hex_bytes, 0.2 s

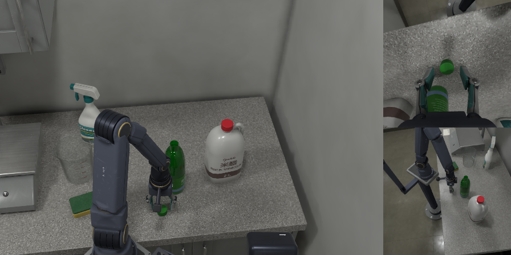R -70 1334 909, 0 100 0, -100 0 3, 58. Camera 1372, 1 73 69, 100 -2 0

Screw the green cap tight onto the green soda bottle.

8008048A78008008007B0
